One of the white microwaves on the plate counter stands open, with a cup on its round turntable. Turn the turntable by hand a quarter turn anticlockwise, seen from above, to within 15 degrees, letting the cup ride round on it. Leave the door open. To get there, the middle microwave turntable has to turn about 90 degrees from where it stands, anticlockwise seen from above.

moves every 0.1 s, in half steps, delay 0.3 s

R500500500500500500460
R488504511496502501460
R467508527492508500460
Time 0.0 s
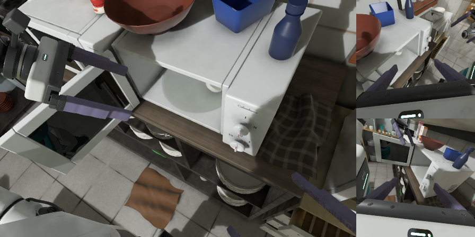C560 R523601267452538579581486557128e586643204 L459592324572569509523489403128e352582288

R447514546490512500460
R434520559486516503460e495438565
R429526565486518503460e484440586
R428530569491518504460e471450592
R431536571493520506460e463466592
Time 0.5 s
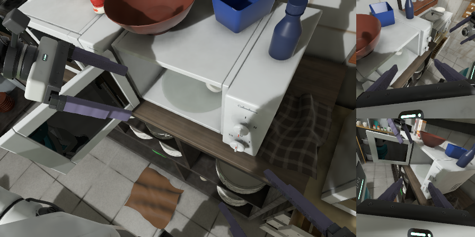C560 R512604276458545579586491550088e587632213 L459592324572569509523489403128e352582288

R437540571495520505460
R442542574499520506460
R447546577502520508460
R451550578502518508473
R456552581504518507500
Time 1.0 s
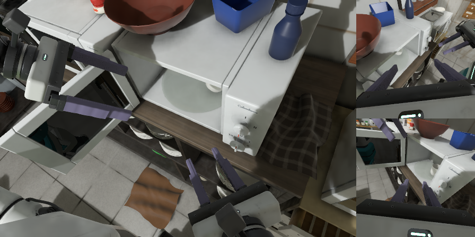C560 R494614296471549582594498534028e576623237 L459592324572569509523489403128e352582288

R463552583506518507500
R467550584507518504500
R470548588507516504500
R473546591507514504500
R478546594507514502500
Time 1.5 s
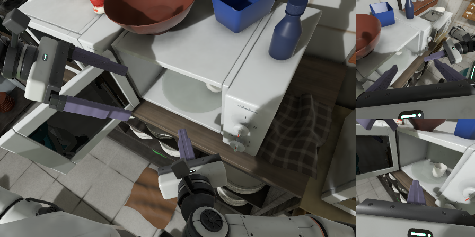C560 R482630320485544588599502516000e562629252 L459592324572569509523489403128e352582288

R478542596504514501500
R478536596502512500500
R479532598500510498500e451484528
R479526592499508496500e454450530
R481518583497506497500e453438528
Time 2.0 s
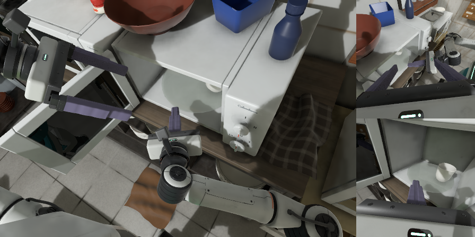C560 R476641346496541591600503503000e548635260 L459592324572569509523489403128e352582288

R484512568496504499500e458444521
R488506550496504499500e464466513
R491502531e473486509
hold
hold
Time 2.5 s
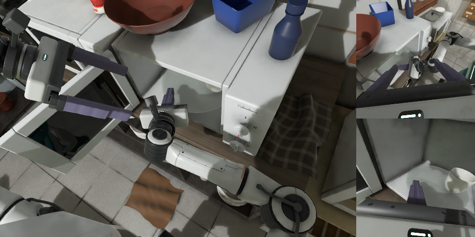C560 R472645364502544590600500498000e536622266 L459592324572569509523489403128e352582288

hold
R500500500
R500506500
R500510500
R500512500
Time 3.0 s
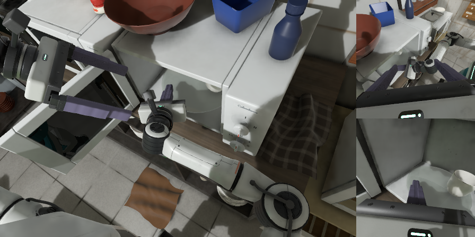C560 R471645366502544590600500498000e534622267 L459592324572569509522489403128e352582288

R500512500
R500512500
R500510500
R500510500
R498512500
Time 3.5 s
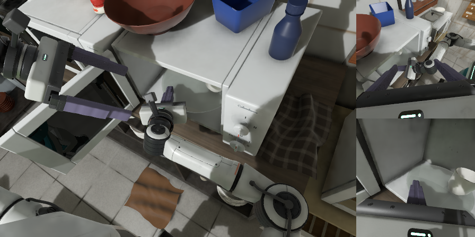C560 R471648366502544590600500498000e534624267 L459592324572569509522489403128e352582288

R500516500
R500500500
hold
hold
hold
